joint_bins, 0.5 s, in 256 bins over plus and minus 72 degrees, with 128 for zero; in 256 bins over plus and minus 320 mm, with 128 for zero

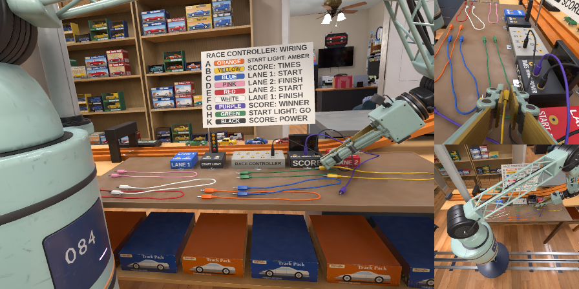R joints -27 70 71 28 85 24, 618 479 39, -77 12 -62, 18 98 -3, 11. Torso joints 200. Base. Camera 414 -307 303, -17 95 -25, 98 16 -7

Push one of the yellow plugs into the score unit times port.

118 104 163 118 82 137 1 128 128 128 128
